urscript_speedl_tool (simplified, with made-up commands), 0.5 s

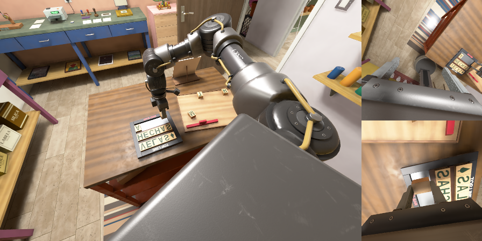R -103 547 478, 0 100 0, 40 0 -92, 42. L -549 176 166, 0 100 1, 73 0 69, 110. Base. Head -43 53. Camera 1490, -1 79 61, 100 1 0

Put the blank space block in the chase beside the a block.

right: speedl(in_tool([-0.189, -0.001, 0.026, 0.00, 0.00, 0.02]), a=5)
right: rq_move(177)
left: speedl(in_tool([0.000, -0.001, 0.000, 0.00, 0.00, 0.00]), a=5)
left: rq_move(0)
set_base([0.000, 0.000, 0.000])
set_head([0.00, 0.00])
